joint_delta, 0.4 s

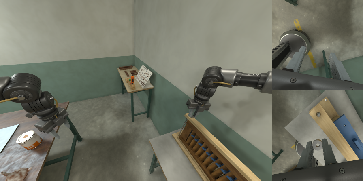R joints 115 53 -122 102 -75 12 150, 500 -421 364, 0 0 -100, -23 -97 0, 22. L joints 119 49 -121 118 -74 12 -134, 458 353 384, 0 0 -100, 94 -33 0, 54. Torso joints 942. Base. Camera 138 -8 836, 82 -9 -56, -11 -99 0

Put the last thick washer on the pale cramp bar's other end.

R500503500503500498500479 L498499500498501500499500 B500500501
